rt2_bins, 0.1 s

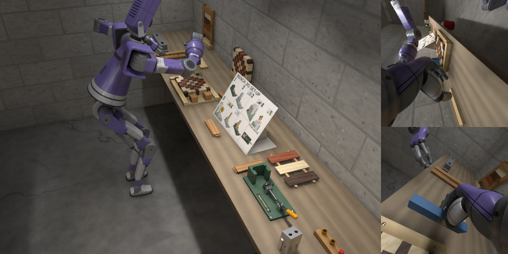R 493 173 959, -4 1 -100, 4 100 0, 19, tips 15 27 124, 24 61 126, 6 62 125, -10 41 57. L 350 373 945, 78 0 -62, 0 100 0, 35, tips 15 -22 125, 24 -71 125, 6 -72 125, -10 -40 66. Base. Camera -227 -1903 1966, 27 76 -59, 94 -33 0

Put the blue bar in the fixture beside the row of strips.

0 128 128 128 128 128 129 243 128 128 128 128 128 128 128 128 128 128 128 128 128 128 128 128 128 128 162 128 128 128 128 128 128 128 128 128 128 128 128 128 128 128
